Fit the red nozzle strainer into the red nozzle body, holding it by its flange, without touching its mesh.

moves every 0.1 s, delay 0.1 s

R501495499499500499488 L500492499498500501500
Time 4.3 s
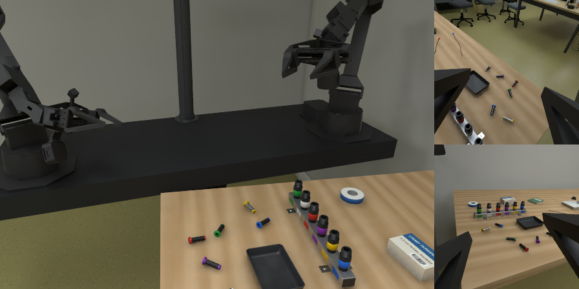C525 R442570423595510472478462410066 L543547436444535425423512563066

R506498494501499501500
R514502486505498504475
R524509474510495509500
R533517463514492515488
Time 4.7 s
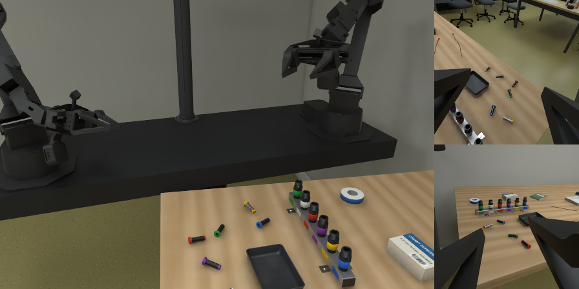C525 R445573421595517475482467407041 L543547436444535425423512563066

R539525458515488519500
R543530457514485521500
R544533460511483522500
R544534462509481523500
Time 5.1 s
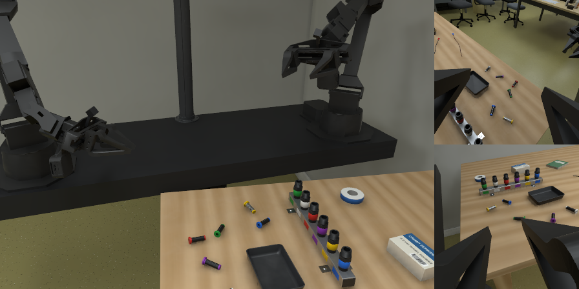C525 R458583409591541494501484401029 L543547436444535425423512563066

R543536461505481524500
R543538461501482525500
R544541463497483526500
R544544467494484525500
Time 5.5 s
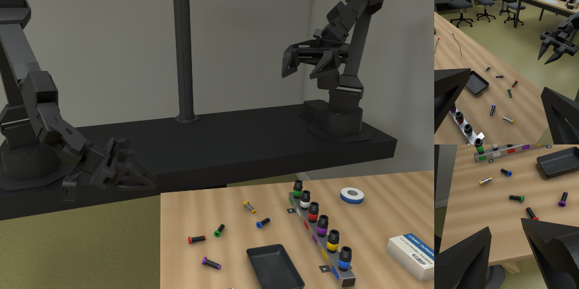C525 R470597397575565513521495402029 L543547436444535425423512563066

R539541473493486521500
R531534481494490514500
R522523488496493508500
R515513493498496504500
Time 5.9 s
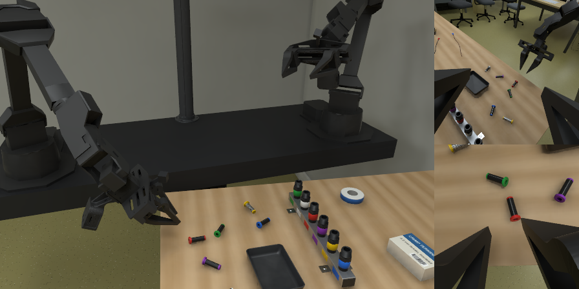C525 R480611390558579518534497406029 L543547436444535425423512563066

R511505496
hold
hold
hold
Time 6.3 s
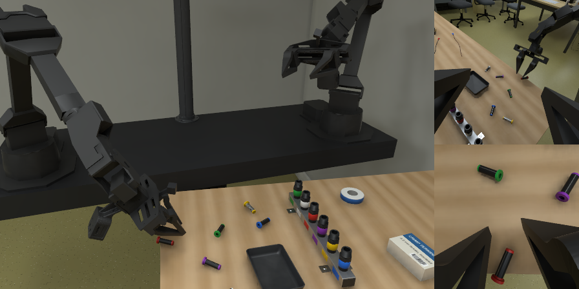C525 R481614390556581519535498407029 L543547436444535425423512563066

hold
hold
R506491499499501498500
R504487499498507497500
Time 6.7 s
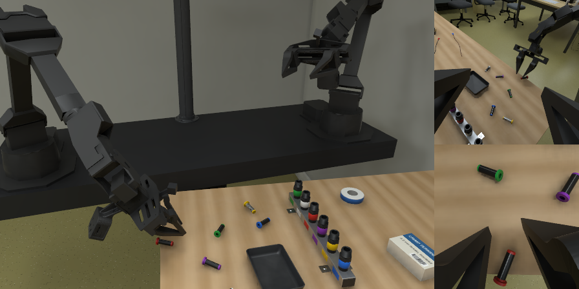C525 R481614390556581519535498406029 L543547436444535425423512563066

R500482500498515496500
R490479502498526496500
R482476503497534496500
R472481504498537497500
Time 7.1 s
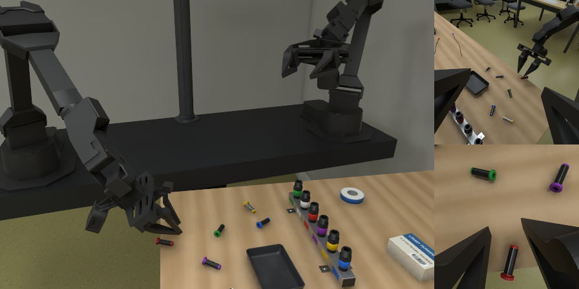C525 R478613390559580509518498402029 L543547436444535425423512563066

R466487505498535498500
R468491504499527498500
R475495503499519499500
R485500503500511500500
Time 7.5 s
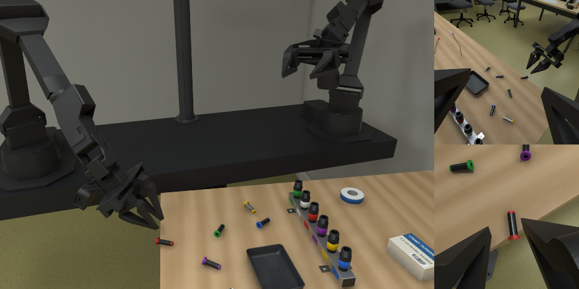C525 R467612392558581486480498402029 L543547436444535425423512563066

R492503503500506501500
R497501502500503500500
hold
R502497501
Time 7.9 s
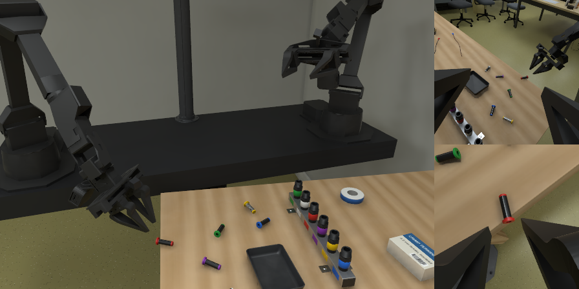C525 R464614392555582484474498403029 L543547436444535425423512563066

hold
R503497500
R508502498499499499500
R512507495498498499500
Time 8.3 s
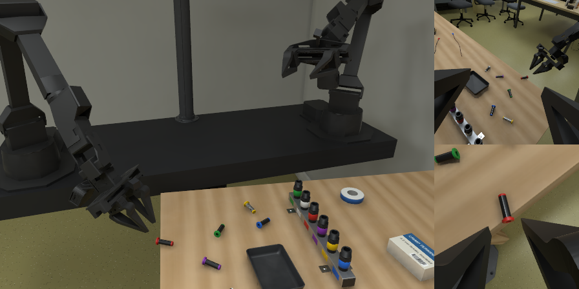C525 R464615392555582484474498403029 L543547436444535425423512563066

R515511494
R515510493498498498500
R512508495
R509504496
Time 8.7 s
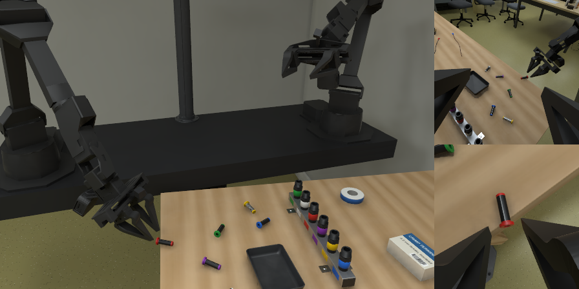C525 R466620391555582484476497403029 L543547436444535425423512563066

R507500496
R507498497
hold
R506495497
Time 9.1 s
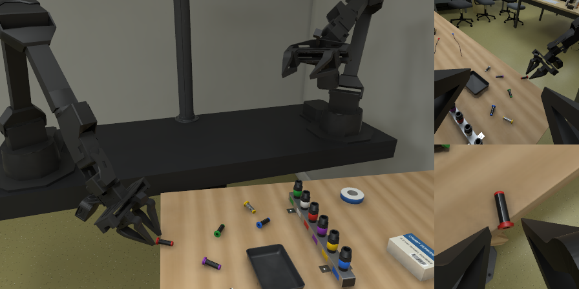C525 R467622391556582484476498403029 L543547436444535425423512563066

hold
hold
R506494497499500499483
hold
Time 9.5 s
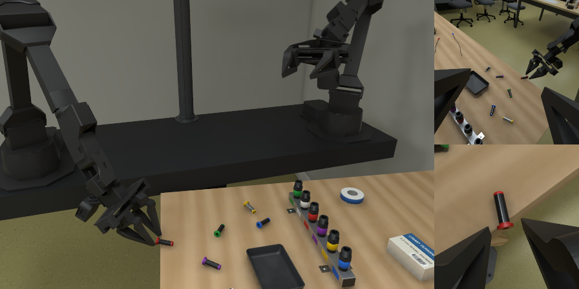C525 R467622391556582484476498403015 L543547436444535425423512563066

hold
hold
R506490497498499498500
R506482496497500497500
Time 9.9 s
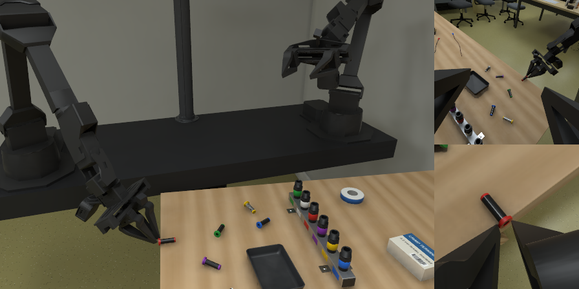C525 R467622391555582485476498403012 L543547436444535425423512563066

R507474497493494496500
R510467499485483497500
R514463501476470499500
R518461502469461502500
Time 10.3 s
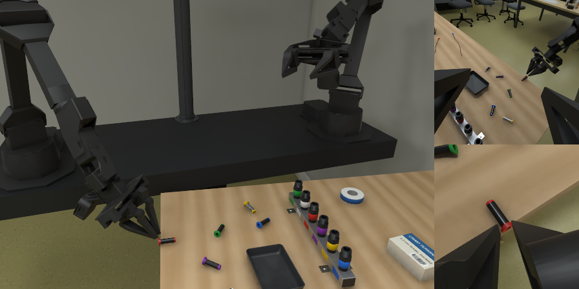C525 R468617391558580484490487401012 L543547436444535425423512563066

R524458502465455503500
R530455501463453503500
R533458501462452504500
R535464503462452505500
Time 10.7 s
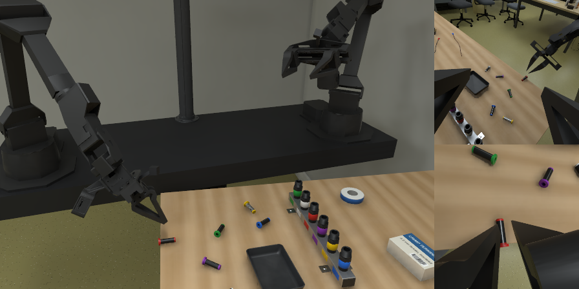C525 R474609392560578485539455420012 L543547436444535425423512563066

R540467505462452505500
R546466506462453505500
R551467507462454505500
R553469506461455505500
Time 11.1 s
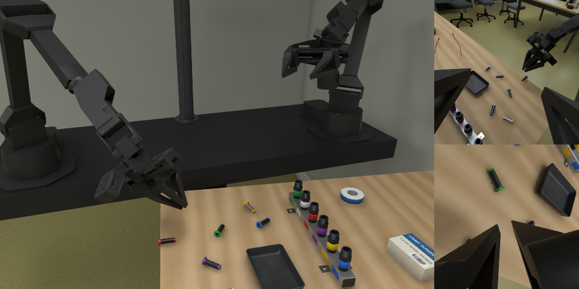C525 R483602393562577485570437466012 L543547436444535425423512563066

R556470507461455504500
R559470507461457504500
R563470509461459503500
R567471510460460503500
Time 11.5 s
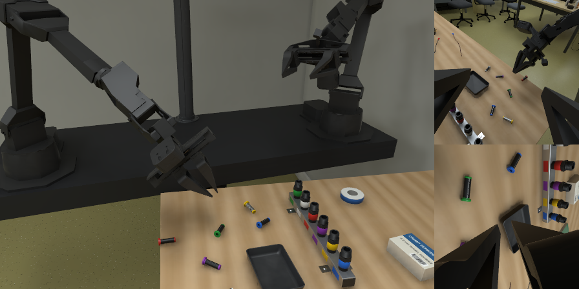C525 R502595396564575484575444536012 L543547436444535425423512563066

R571471512460462502500
R573472512461464501500
R575474512462467499500
R578477513464470497500
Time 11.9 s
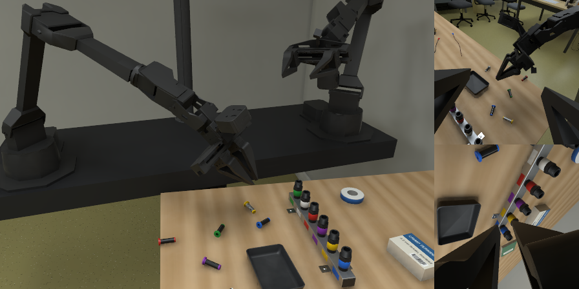C525 R523590399568571481552472581012 L543547436444535425423512563066

R576480512468475495500
R570482512474480494500
R558484510481486493500
R544487506488492493500
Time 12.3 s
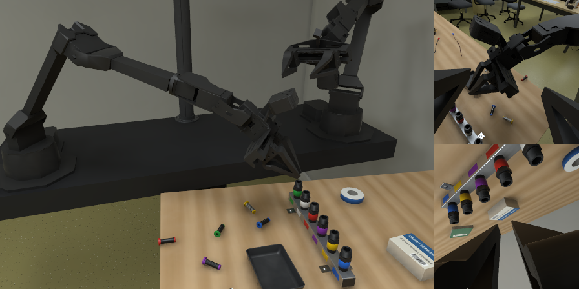C525 R542589402574564479531496595012 L543547436444535425423512563066

R529489502
R516491499
R508491498498499497500
hold
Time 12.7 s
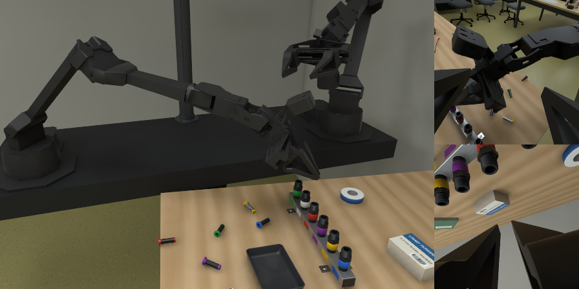C525 R550591403577560478526502596012 L543547436444535425423512563066

hold
hold
hold
R493478496505504497506
R480474493512509498511
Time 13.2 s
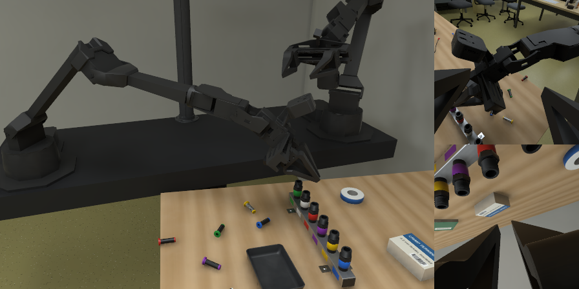C525 R550592403576561478526502597013 L543547436444535425423512563066

R462475490522517499500
R449470485529523498506
R440474482533528498500
R436481482535530499500
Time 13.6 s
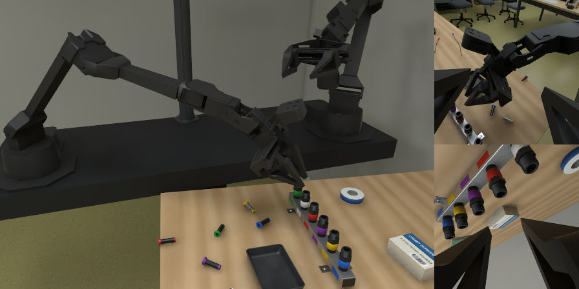C525 R539593402571569482543479588029 L543547436444535425423512563066

R437485484536531499500
R439487486535532498500
R440488488535534497500
R442490488535535497500
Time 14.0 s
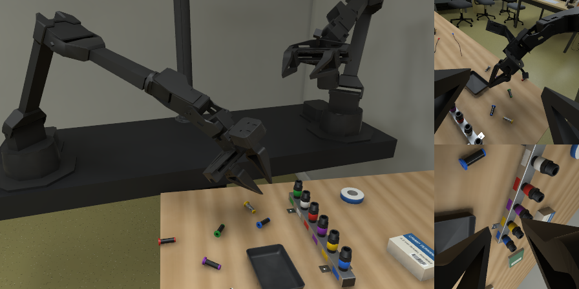C525 R519596398563577488570452553029 L543547436444535425423512563066

R444491489535536497500
R446493488534537497500
R448494489534538497500
R448495489534539497500
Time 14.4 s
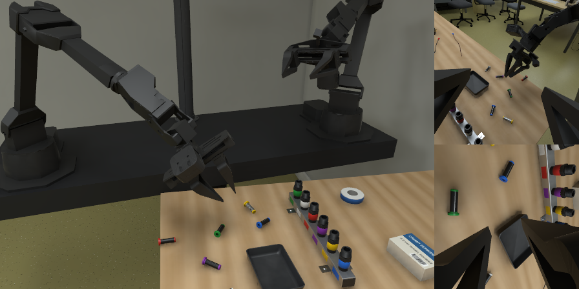C525 R502598395559581495581442507029 L543547436444535425423512563066

R449495490534539497500
R451496490533540497500
R453498489533540497500
R456502489533541498500
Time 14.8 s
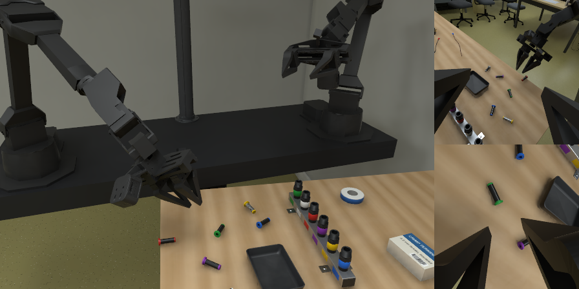C525 R484602392557582502568453444029 L543547436444535425423512563066

R456509490533541499500
R458515492533540500500
R466516494527532500500
R477513494519523500500
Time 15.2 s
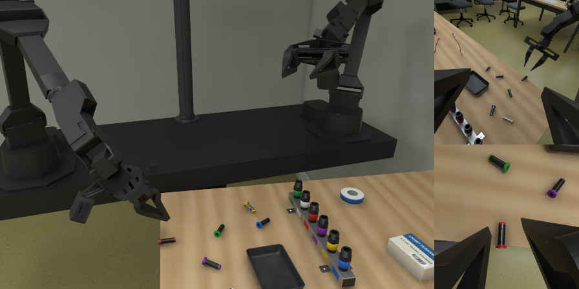C525 R469609390558581507535483408029 L543547436444535425423512563066

R491510496511513500500
R500508498506506500500
R504504499
hold
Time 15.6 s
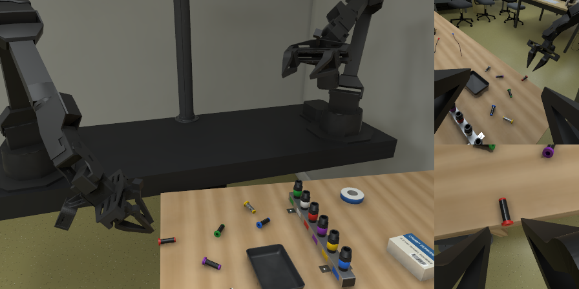C525 R465613390558581509521496402029 L543547436444535425423512563066

hold
hold
R508500497499500499500
R511507496
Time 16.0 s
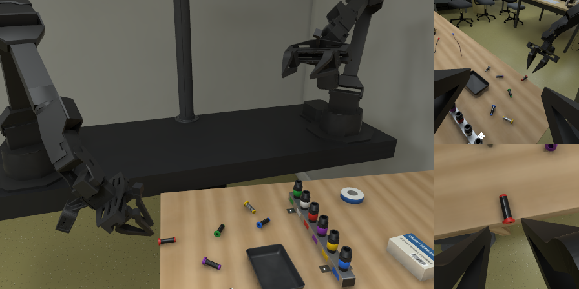C525 R465614390558581510521497402029 L543547436444535425423512563066

R513512496
R513514497
R511511497
R509506497
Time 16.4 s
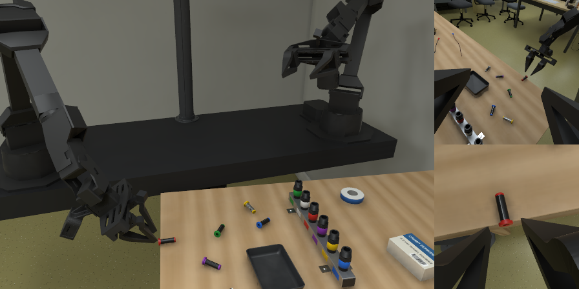C525 R467619390557581510521498402029 L543547436444535425423512563066

R508501497
R508498497
hold
hold
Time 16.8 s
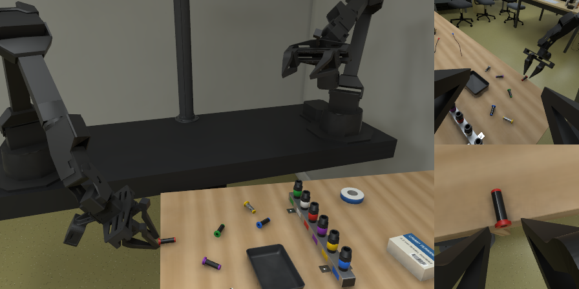C525 R468622390557581510520498402029 L543547436444535425423512563066

hold
R505494498499500498500
R503495498500500498500
hold
R502496499
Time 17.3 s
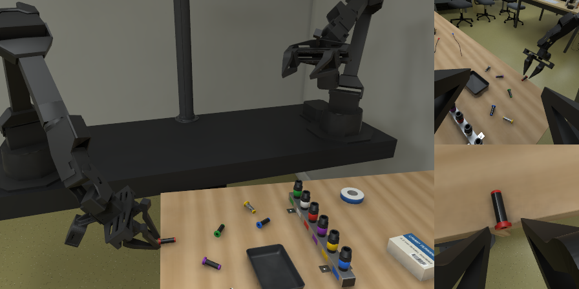C525 R468622390558581511520499402029 L543547436444535425423512563066

hold
hold
R501496498500500499483
hold
hold
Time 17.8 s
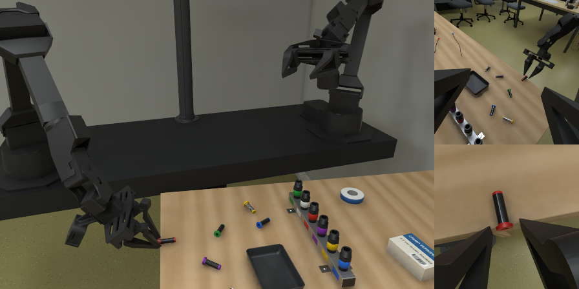C525 R468622390558581511520499402015 L543547436444535425423512563066

R501496497499501499495
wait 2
R502491496
R503481494498500497500
R506472494491494497500
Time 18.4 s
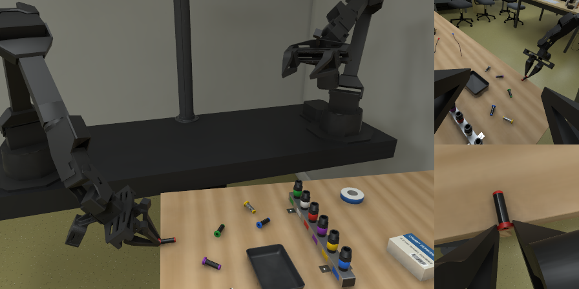C525 R468622390558581511520499402014 L543547436444535425423512563066

R510464494481484498500
R515458495471474499500
R523454498463464502500
R530452501459459503500
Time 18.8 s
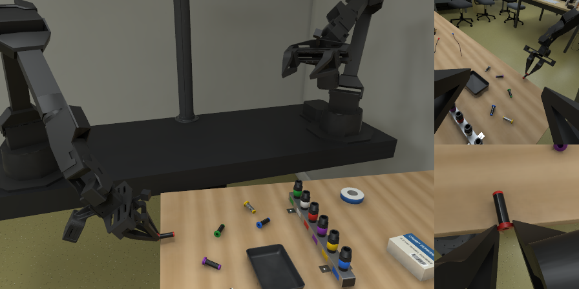C525 R469617390555583507537484408014 L543547436444535425423512563066

R535451501457456504500
R540455502457455504500
R543461502458455505500
R548463503458456505500
